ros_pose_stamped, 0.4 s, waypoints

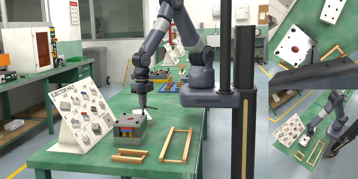R 324 335 146, 1 0 -100, -52 -86 0, 5. Base. Camera 6 1712 531, 25 -95 -21, -97 -24 -5
pose: {position: {x: 0.3237, y: 0.3349, z: 0.1457}, orientation: {x: -0.963, y: 0.268, z: -0.003, w: 0.001}}
gripper: {position: 0.0053}
base: {forward: 0.0000, left: 0.0000, turn_left: 0.000}

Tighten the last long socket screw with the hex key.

pose: {position: {x: 0.3242, y: 0.3361, z: 0.1441}, orientation: {x: -0.954, y: 0.299, z: -0.001, w: -0.003}}
gripper: {position: 0.0000}
base: {forward: 0.0000, left: -0.0001, turn_left: 0.000}
